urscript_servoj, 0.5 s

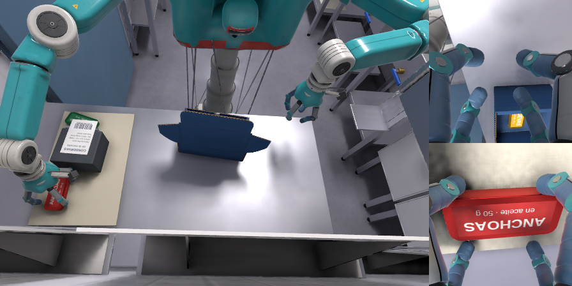R joints 71 56 -95 36 113 -63 39, 576 -550 925, 10 -4 -99, 66 -74 10, 84, tips 0 -49 123, 49 0 123, 0 49 123, -49 0 123. L joints 79 59 -76 123 -94 79 116, 385 175 1035, 7 -7 -99, 81 58 2, 44, tips 0 28 123, 29 0 123, 0 -29 123, -28 0 123. Torso joints 533. Base. Camera 790 -158 1649, -44 10 -89, 6 99 8
servoj([1.2373, 0.9736, -1.6650, 0.6261, 1.9638, -1.0997, 0.6750]) # right
rq_move(84) # right
set_thumb([0.000, -0.049, 0.123]) # right
set_index([0.049, 0.000, 0.123]) # right
set_middle([0.000, 0.049, 0.123]) # right
set_ring([-0.049, 0.000, 0.123]) # right
servoj([1.3805, 1.0243, -1.3199, 2.1432, -1.6402, 1.3709, 2.0289]) # left
rq_move(167) # left
set_thumb([0.000, 0.028, 0.123]) # left
set_index([0.029, 0.000, 0.123]) # left
set_middle([0.000, -0.029, 0.123]) # left
set_ring([-0.028, 0.000, 0.123]) # left
set_torso([0.533])
set_base([0.000, 0.000, 0.0000])

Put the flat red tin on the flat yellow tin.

servoj([1.2288, 0.9483, -1.6528, 0.5714, 1.9779, -1.1212, 0.6415]) # right
rq_move(124) # right
set_thumb([0.000, -0.038, 0.123]) # right
set_index([0.038, 0.000, 0.123]) # right
set_middle([0.000, 0.037, 0.123]) # right
set_ring([-0.038, 0.000, 0.123]) # right
rq_move(166) # left
set_index([0.030, 0.000, 0.124]) # left
set_ring([-0.029, 0.000, 0.123]) # left
